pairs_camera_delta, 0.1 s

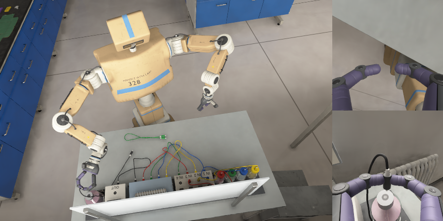R -439 420 1078, -30 91 -29, -93 -20 32, 6, tips 0 -12 129, 0 10 129. L 252 -21 1365, 0 47 88, -76 57 -30, 21, tips 0 19 130, 0 -19 131. Base. Camera 1312, -9 -55 -83

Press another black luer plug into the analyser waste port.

R: position x=+4 y=+26 z=+11 rotation rx=-3.3 ry=-3.6 rz=+4.4 grip=-6 thumb thumb_x=+0 thumb_y=+18 thumb_z=-12 index index_x=+0 index_y=-27 index_z=-21 | L: position x=+0 y=+0 z=+0 rotation rx=+0.0 ry=-0.1 rz=+0.1 grip=+1 thumb thumb_x=+0 thumb_y=+0 thumb_z=+0 index index_x=+0 index_y=+0 index_z=+0 | base forward=+0 left=+0 turn_left=+0.0
